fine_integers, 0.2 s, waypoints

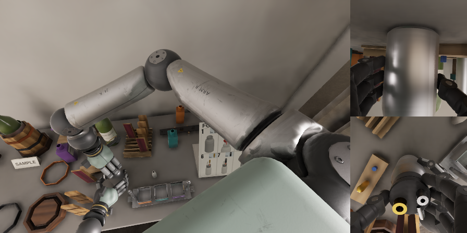R 474 78 163, 0 -1 -100, -92 -39 0, 52, tips 0 -34 144, 23 27 146, 0 36 146, -23 28 146. L 467 79 66, 77 -50 -40, 54 84 1, 67, tips 0 45 145, 23 -39 146, 0 -40 146, -23 -37 146. Base. Head -30 50. Camera 121 -36 785, 55 -32 -77, -50 -87 0
47365,7842,16292,26165,-17258,96,5227,0,-3389,14414,2303,2667,14576,0,3609,14623,-2303,2845,14570,46655,7923,6619,5697,19165,-3650,6680,0,4498,14494,2303,-3872,14618,0,-3952,14620,-2303,-3733,14638,0,0,0,-5240,8723

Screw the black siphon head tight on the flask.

47249,7838,15911,16126,-26914,175,3809,0,-475,13452,2303,1660,14345,0,1404,14165,-2303,1475,14194,46594,7885,6627,5712,19098,-3796,5252,0,1378,13967,2303,-2115,14344,0,-2092,14342,-2303,-2145,14378,-13,-2,-3,-5195,8715
